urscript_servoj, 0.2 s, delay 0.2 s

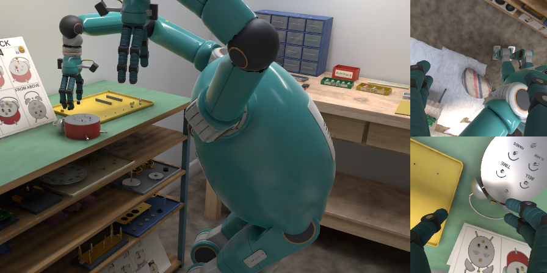R joints 135 56 -88 86 108 -89 -32, 568 -107 92, 2 0 -100, 0 100 0, 80, tips 0 -53 145, 12 45 145, -12 44 145. L joints 78 145 -8 107 -31 115 -63, 248 363 327, 0 0 -100, 0 -100 0, 126, tips 0 75 145, 12 -74 147, -12 -74 147. Torso joints 327. Base. Camera 14 1334 559, 8 -93 -36, -99 -11 6
servoj([2.3571, 0.9703, -1.5312, 1.4940, 1.8880, -1.5607, -0.5526]) # right
rq_move(93) # right
set_thumb([0.000, -0.053, 0.145]) # right
set_index([0.012, 0.045, 0.145]) # right
set_middle([-0.012, 0.044, 0.145]) # right
servoj([1.3605, 2.5253, -0.1326, 1.8675, -0.5478, 2.0132, -1.1062]) # left
rq_move(0) # left
set_thumb([0.000, 0.075, 0.145]) # left
set_index([0.012, -0.074, 0.147]) # left
set_middle([-0.012, -0.074, 0.147]) # left
set_torso([0.327])
set_base([0.000, 0.000, 0.0000])

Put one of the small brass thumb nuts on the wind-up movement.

servoj([2.3052, 0.9986, -1.5105, 1.3291, 1.8620, -1.5986, -1.1932]) # right
rq_move(152) # right
set_thumb([0.000, -0.039, 0.138]) # right
set_index([0.012, 0.026, 0.130]) # right
set_middle([-0.012, 0.025, 0.130]) # right
servoj([1.3613, 2.5244, -0.1342, 1.8700, -0.5484, 2.0120, -1.1055]) # left
set_base([0.000, 0.000, 0.0003])
